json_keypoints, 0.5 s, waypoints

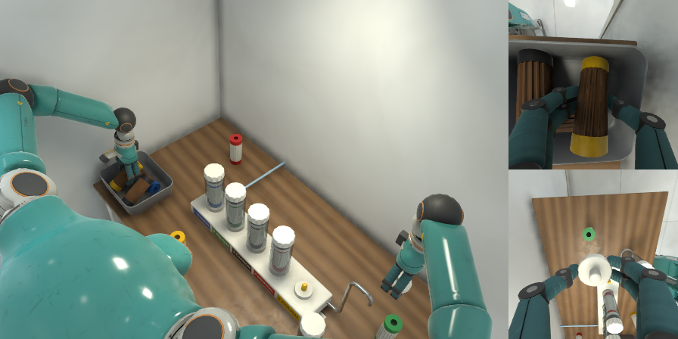R 433 -414 292, 0 0 -100, -98 20 0, 39, tips 0 -27 144, 12 27 146, -12 30 146. L 401 457 49, -9 9 -99, 23 97 7, 31, tips 0 24 144, 12 -26 146, -12 -22 146. Base. Camera -143 -412 1128, 56 38 -73, 60 -80 4
{"right": {"points": [432.5, -414.1, 411.8, 461.7, -420.2, 292.0, 404.2, -408.7, 291.7], "thumb": [0.0, -27.3, 144.4], "index": [11.5, 27.2, 145.9], "middle": [-11.5, 29.6, 146.5]}, "left": {"points": [411.8, 446.8, 168.4, 407.3, 482.2, 51.1, 395.5, 432.6, 47.7], "thumb": [0.0, 24.2, 144.3], "index": [11.5, -26.4, 146.1], "middle": [-11.5, -21.5, 146.0]}, "base": [0.0, 0.0, 0.000]}

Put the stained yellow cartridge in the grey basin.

{"right": {"points": [432.5, -413.9, 412.1, 454.5, -418.5, 292.2, 411.5, -409.9, 292.0], "thumb": [0.0, 13.8, 123.4], "index": [11.5, -5.7, 132.2], "middle": [-11.5, -8.5, 131.3]}, "left": {"points": [410.6, 447.4, 163.4, 404.4, 475.1, 45.5, 396.3, 440.7, 43.2], "thumb": [0.0, -4.2, 132.2], "index": [11.5, 0.4, 136.5], "middle": [-11.5, -1.7, 138.8]}, "base": [-0.1, 0.1, 0.000]}
